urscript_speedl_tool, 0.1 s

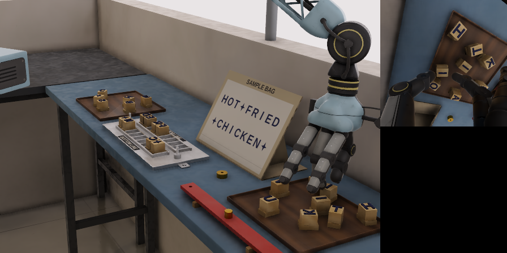R 290 474 1063, -8 99 -8, -67 -11 -74, 38, tips 0 -31 176, 30 125 157, 0 30 178, -30 124 157. Camera 535, 0 33 95, 100 0 0

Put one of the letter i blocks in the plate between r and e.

speedl(in_tool([-0.001, -0.012, 0.078, 0.00, 0.01, -0.04]), a=5)
rq_move(192)
set_thumb([0.000, 0.000, 0.000])
set_index([0.000, 0.000, 0.000])
set_middle([0.000, 0.000, 0.000])
set_ring([0.000, 0.000, 0.000])
